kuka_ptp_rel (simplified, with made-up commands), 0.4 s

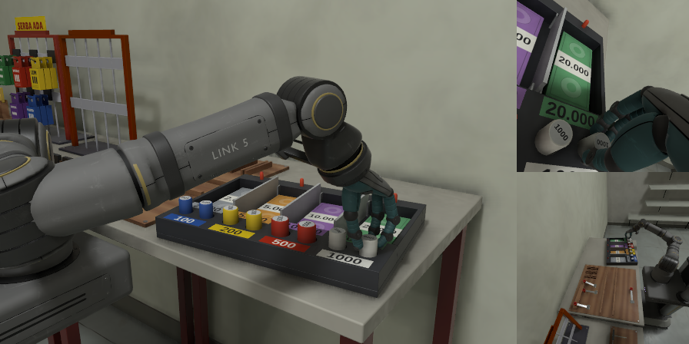R joints 121 90 104 96 -88 68 -2, 314 -426 52, -1 0 -100, 92 -39 -1, 16, tips 11 27 105, 19 55 106, 2 57 107. Torso joints 442. Base. Camera -234 -670 324, 76 59 -29, 61 -79 -1

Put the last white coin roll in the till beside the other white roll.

GRIP(21.7)
SET_thumb({thumb_x -0.1, thumb_y -9.7, thumb_z 2.3})
SET_index({index_x 0.1, index_y 6.9, index_z 1.0})
SET_middle({middle_x -0.3, middle_y 6.5, middle_z 1.1})
